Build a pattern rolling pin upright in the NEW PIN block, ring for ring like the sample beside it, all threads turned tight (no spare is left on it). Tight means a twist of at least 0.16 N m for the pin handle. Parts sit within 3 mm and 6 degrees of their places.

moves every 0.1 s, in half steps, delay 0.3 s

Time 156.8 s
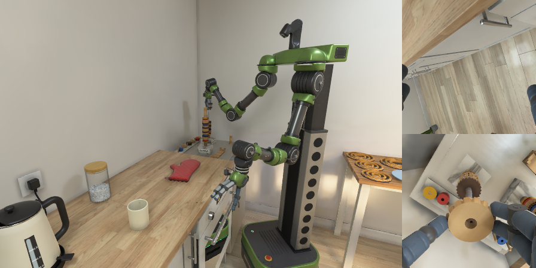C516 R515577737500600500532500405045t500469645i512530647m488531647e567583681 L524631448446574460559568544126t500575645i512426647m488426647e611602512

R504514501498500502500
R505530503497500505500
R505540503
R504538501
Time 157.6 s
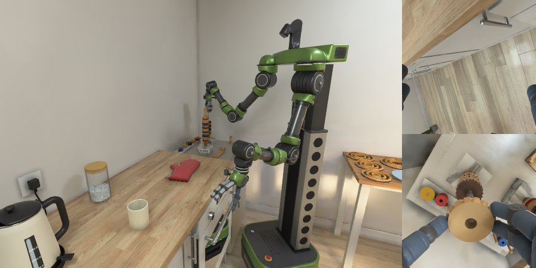C516 R515583738498600499532499405045t500469645i512530647m488531647e570585680 L524631448446574460559568544126t500575645i512426647m488426647e611602512

R504574499
R504586499
R504578499
R502558500t500506499i500495499m500494499
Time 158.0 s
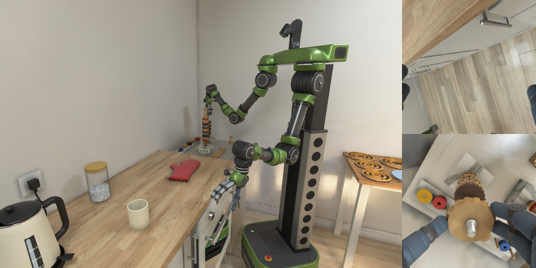C516 R515591738498600499532499405045t500469645i512530647m488531647e572588677 L524631448446574460559568544126t500575645i512426647m488426647e611602512

R502532500t500502500i500498500m500498500
Rt500499500i500501500m500501500
Rt500498500i500502500m500502500
Rt500497500i500504500m500504500
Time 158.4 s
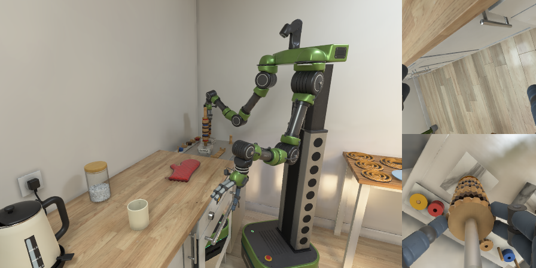C516 R515604738499600499532499405045t500469645i512530647m488531647e577592673 L524631448446574460559568544126t500575645i512426647m488426647e611602512

Rt500497500i500504500m500504500
Rm500503500
Rt500498500
hold
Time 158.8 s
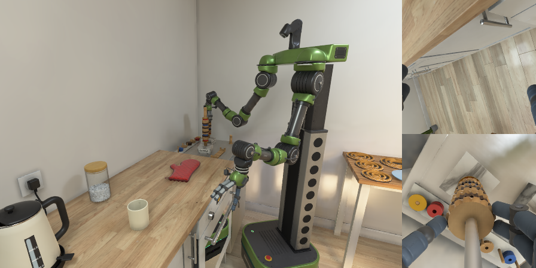C516 R515605738498600499532499405050t500466645i512533647m488534647e578593673 L524631448446574460559568544126t500575645i512426647m488426647e611602512

hold
R526490507
R540480508
R514464489500498500500
R465452458
R425450425500496500500
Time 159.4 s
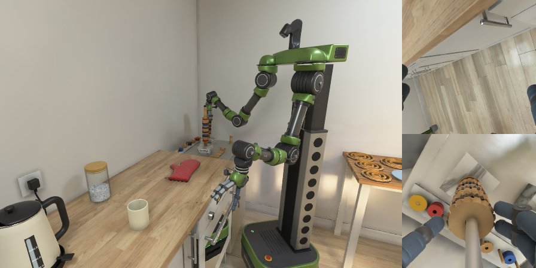C516 R517604738498600499532499405055t500464645i512535647m488536647e578593673 L524631448446574460559568544126t500575645i512426647m488426647e611602512

R411456404502496500500
R412468391500494498500
R419478384
R425490383500496500500
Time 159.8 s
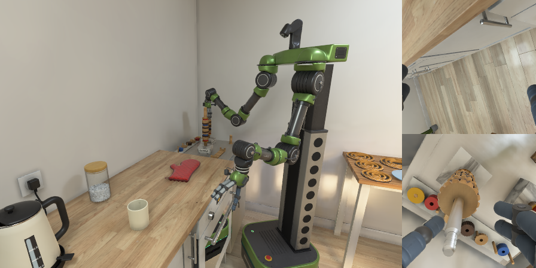C516 R512597731498600499534500406055t500464645i512535647m488536647e575592672 L524631448446574460559568544126t500575645i512426647m488426647e611602512

R427502382500496500500
R424516387500496500500
R420530390500496500500
R416548401500496500500
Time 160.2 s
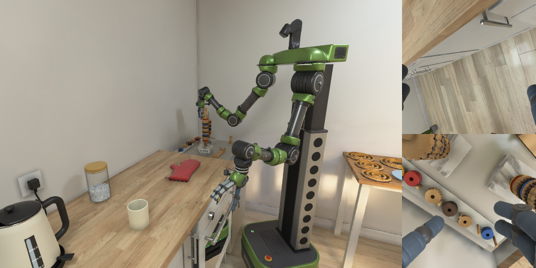C516 R497594712499600499536500407055t500464645i512535647m488536647e567589666 L524631448446574460559568544126t500575645i512426647m488426647e611602512

R416564411500496500500
R416578427500496500500
R417590442
R420600457500498502500
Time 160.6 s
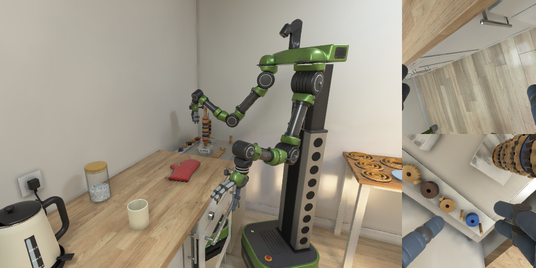C516 R483600694500600500538500408055t500464645i512535647m488536647e562589657 L524631448446574460559568544126t500575645i512426647m488426647e611602512

R425610471500498502500
R429618484500498502500
R436622495
R445626501500498502500
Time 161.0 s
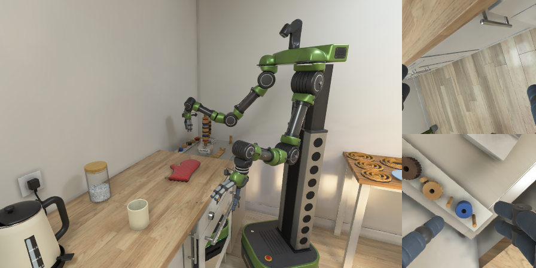C516 R469615685500600500540500408055t500464645i512535647m488536647e557586652 L524631447446574460559568544126t500575645i512426647m488426647e611602512

R454624505500498502500
R469608506
R481582506500498502500
R493548506
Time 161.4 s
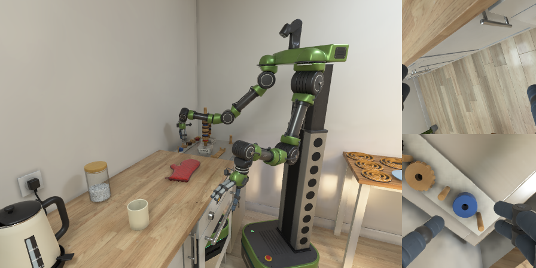C516 R458636683501600500541500409055t500464645i512535647m488536647e551581651 L524631448446574460559568544126t500575645i512426647m488426647e611602512

R499522504
hold
hold
hold
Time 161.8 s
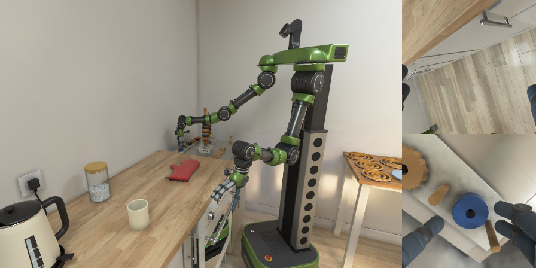C516 R454649684501600500542500409055t500464645i512535647m488536647e545574652 L524631448446574460559568544126t500575645i512426647m488426647e611602512

R502508498
R502520498t500504500i500496500m500496500
R501526496t500512500i500488500m500488500
R501526496i500488500m500488500
Rt500504500i500496500m500496500
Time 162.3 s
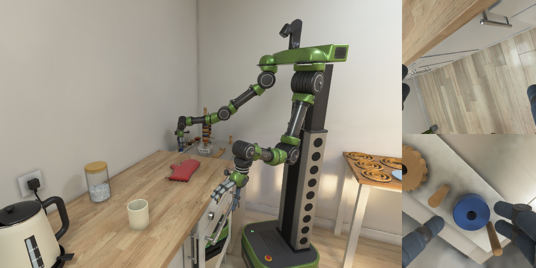C516 R454650684500600500542500409055t500464645i512535647m488536647e544574653 L524631448446574460559568544126t500575645i512426647m488426647e611602512

R504508497t500503499i500498499m500498499
Rt500506498i500495498m500497499
R504496501t500508498i500493498m500495498
R504470501
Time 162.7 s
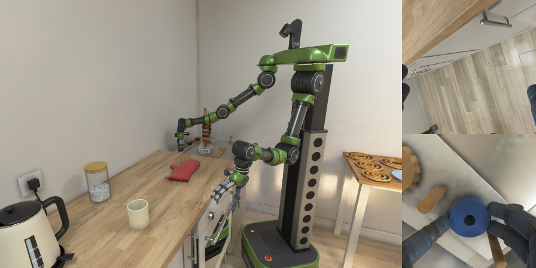C516 R454655684500600500542500409039t500472646i512528647m488527647e542571653 L524631448446574460559568544126t500575645i512426647m488426647e611602512

R504440501t500508499i500492499m500494499
R512404500t500508498
R526382497i500492498
R546372495500502500500
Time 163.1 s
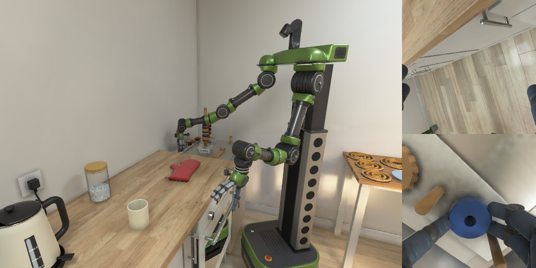C516 R454655684500600500542500409037t500473645i512528646m488526646e542571653 L524631448446574460559568544126t500575645i512426647m488426647e611602512

R562372493500504500500
R573374495
R576374501500504498500
R577376509500504498500
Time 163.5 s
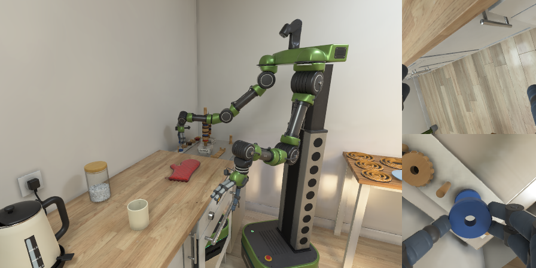C516 R457637683499600501541501409037t500473645i512528647m488526646e550580651 L524631448446574460559568544126t500575645i512426647m488426647e611602512

R575378519498506498500
R576382531
R577386545500504498500
R578394560500504498500
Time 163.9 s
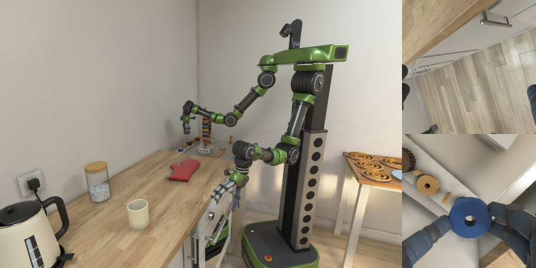C516 R469616683499600501539501408037t500473645i512528646m488526646e557586651 L524631447446574460559568544126t500575645i512426647m488426647e611602512

R576400574
R575412587500504498500
R575422597500504498500
R574434603500504500500
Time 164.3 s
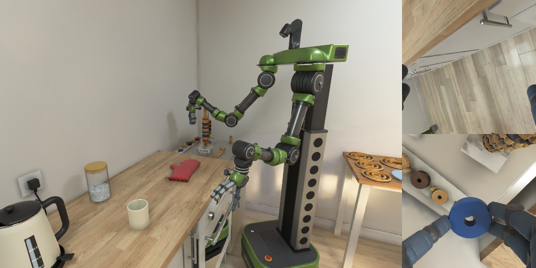C516 R479600688499600500537501407037t500473645i512528646m488526646e559587654 L524631447446574460559568544126t500575645i512426647m488426647e611602512

R575442609500504500500
R576452613
R577460615502504500500
R579478615
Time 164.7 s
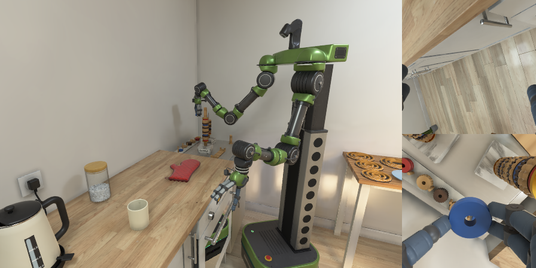C516 R493584705499600500535500406037t500473645i512528646m488526646e559585663 L524631448446574460559568544126t500575645i512426647m488426647e611602512

R579494608
R569512588500502500500
R552524563
R531522532
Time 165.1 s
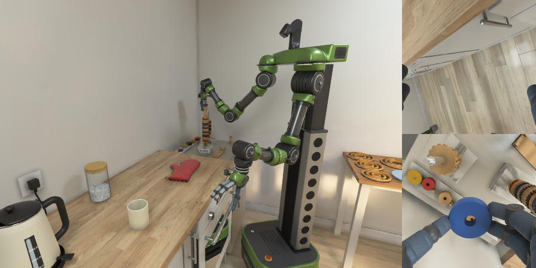C516 R504577722499600500533500406037t500473645i512528646m488526646e562583674 L524631448446574460559568544126t500575645i512426647m488426647e611602512

R515512513
hold
hold
hold
